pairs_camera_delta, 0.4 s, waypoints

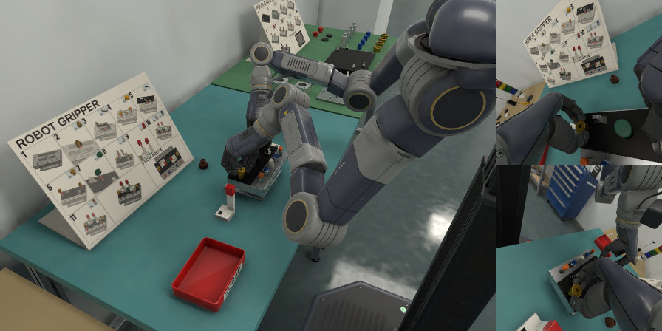R 50 -79 1079, 0 79 62, -2 62 -79, 18, tips 14 31 124, 24 65 125, 6 63 125, -10 41 65, -21 39 59. L -19 8 967, -1 79 62, 100 -2 4, 17, tips 16 -30 124, 23 -61 124, 6 -63 124, -10 -40 62, -21 -40 56. Base. Camera 701, 1 -79 -62

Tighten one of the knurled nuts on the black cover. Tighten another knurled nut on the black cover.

R: position x=+1 y=+0 z=-1 rotation rx=-0.3 ry=+37.8 rz=+29.4 grip=-17 thumb thumb_x=+3 thumb_y=+18 thumb_z=-6 index index_x=-1 index_y=-10 index_z=-3 middle middle_x=-1 middle_y=-10 middle_z=-4 ring ring_x=+0 ring_y=+0 ring_z=-4 little little_x=+1 little_y=+0 little_z=-4 | L: position x=-1 y=+1 z=-1 rotation rx=-0.4 ry=+37.9 rz=+29.5 grip=-15 thumb thumb_x=+0 thumb_y=-17 thumb_z=-5 index index_x=-1 index_y=+7 index_z=-2 middle middle_x=+0 middle_y=+8 middle_z=-3 ring ring_x=+0 ring_y=-1 ring_z=-3 little little_x=+0 little_y=-1 little_z=-3 | base forward=+0 left=+0 turn_left=+0.0
